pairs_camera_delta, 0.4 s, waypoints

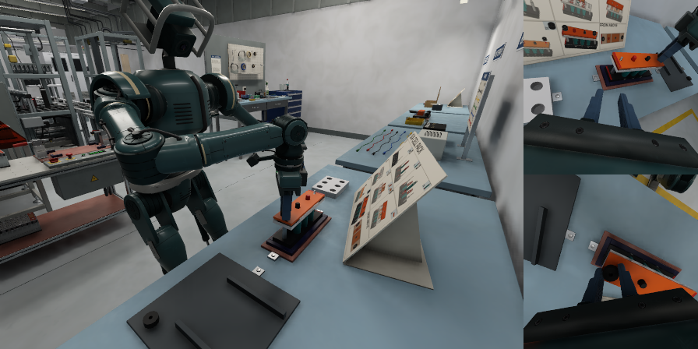R 60 94 613, -1 92 39, -3 -39 92, 26. L 128 -24 857, 22 85 -49, -89 -3 -45, 28. Base. Camera 428, 1 -92 -38

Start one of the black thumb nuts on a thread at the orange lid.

R: position x=+0 y=+2 z=+1 rotation rx=-0.3 ry=+37.8 rz=+15.7 grip=-12 | L: position x=+0 y=+0 z=+0 | base forward=+0 left=+0 turn_left=+0.0
